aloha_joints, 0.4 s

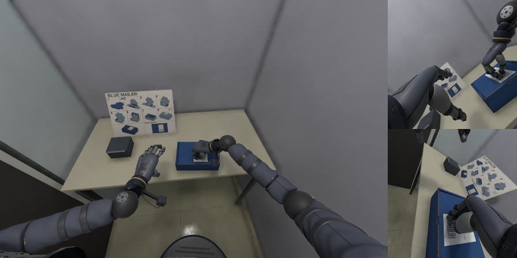R joints 35 18 -50 79 61 -52 -36, 537 5 89, 5 12 -99, 36 92 13, 0, tips 14 43 123, 22 51 126, 4 49 125, -12 51 122, -27 53 109. L joints 6 56 -57 132 -43 -56 87, 439 169 204, 61 -9 -79, -78 11 -62, 96, tips 15 12 123, 21 -103 125, 4 -106 125, -12 -107 122, -28 -103 103. Torso joints 816. Base. Camera 129 4 747, 69 4 -73, 5 -100 0
[0.104, 0.970, -0.990, 2.300, -0.754, -0.981, 1.514, 1.00, 0.015, 0.012, 0.123, 0.021, -0.103, 0.125, 0.004, -0.106, 0.125, -0.012, -0.107, 0.122, -0.028, -0.103, 0.103, 0.602, 0.318, -0.872, 1.373, 1.072, -0.908, -0.632, 0.00, 0.014, 0.043, 0.123, 0.022, 0.051, 0.126, 0.004, 0.049, 0.125, -0.012, 0.051, 0.122, -0.027, 0.053, 0.109, 0.816, 0.000, 0.000, 0.000]

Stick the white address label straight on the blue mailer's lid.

[0.104, 0.970, -0.990, 2.301, -0.753, -0.980, 1.514, 1.00, 0.015, 0.012, 0.123, 0.021, -0.105, 0.124, 0.004, -0.106, 0.126, -0.012, -0.106, 0.122, -0.028, -0.105, 0.102, 0.664, 0.274, -0.860, 1.262, 1.120, -0.918, -0.695, 0.00, 0.015, 0.044, 0.123, 0.021, 0.049, 0.126, 0.005, 0.049, 0.125, -0.012, 0.051, 0.122, -0.027, 0.053, 0.109, 0.816, 0.000, 0.000, 0.000]
